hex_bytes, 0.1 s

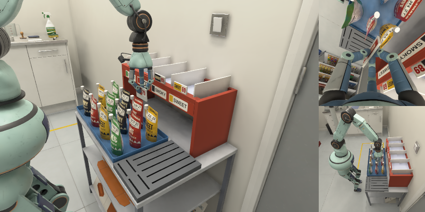R -63 295 752, 3 100 -7, 82 2 57, 0, tips 0 -11 146, 5 4 145, -6 4 145. Base. Camera 571, 1 44 90, 100 -2 0

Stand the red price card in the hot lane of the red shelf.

8D4891762800800800EB0800800800800800800800800800800800800
